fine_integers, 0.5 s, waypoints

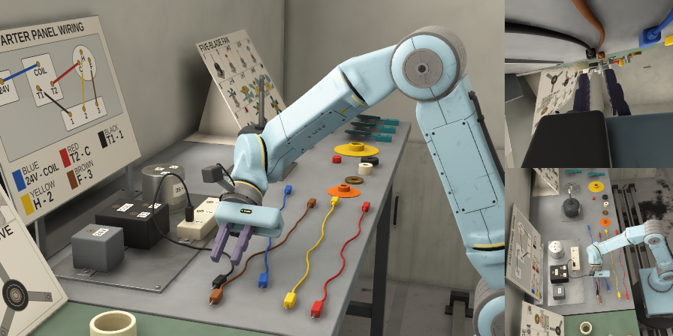R 500 116 43, 7 82 -57, -100 8 1, 22. Base. Camera 160 1040 481, 28 -91 -29, -95 -30 0
49978,11567,4312,-15601,17013,8203,2177,0,0,0

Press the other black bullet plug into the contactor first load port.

50195,12916,2012,-15544,17049,8158,2177,-1,-20,0
